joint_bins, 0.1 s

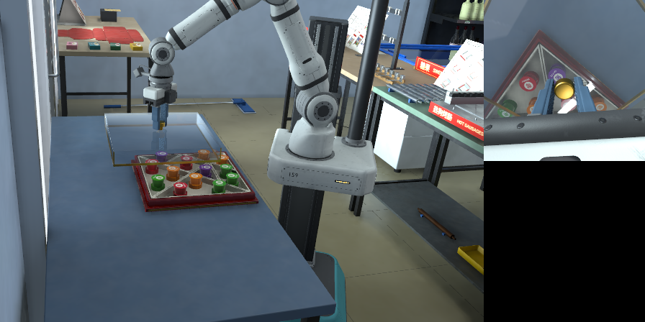R joints 68 22 106 0 52 40, 243 -465 916, -1 0 -100, -95 31 0, 27. Torso joints 415. Base. Camera 1694 -28 1478, -91 -11 -40, -16 98 9

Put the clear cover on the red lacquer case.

119 124 135 128 125 137 41 128 128 128 128
